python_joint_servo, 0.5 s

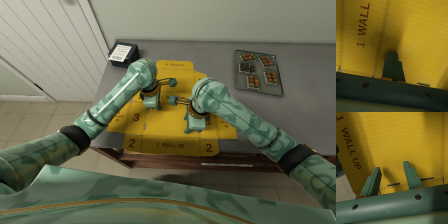R joints 45 19 -58 113 91 -129 20, 386 -34 35, 1 16 -99, 99 11 3, 46. L joints 37 15 -37 101 84 -132 9, 460 94 16, 3 -17 -99, -100 -10 -1, 0. Torso joints 277. Base. Head 8 61. Camera 155 9 534, 48 7 -87, 14 -99 0
right.servo_j([0.779, 0.325, -1.019, 1.966, 1.590, -2.249, 0.345])
right.gripper.move(0.046)
left.servo_j([0.644, 0.260, -0.651, 1.769, 1.475, -2.311, 0.151])
left.gripper.move(0.000)
torso.move(0.277)
base.move(0.000, 0.000, 0.000)
head.move(0.141, 1.061)

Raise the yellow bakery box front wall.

right.servo_j([0.904, 0.277, -1.332, 2.151, 1.612, -2.476, 0.854])
right.gripper.move(0.110)
left.servo_j([0.632, 0.252, -0.646, 1.747, 1.445, -2.280, 0.115])
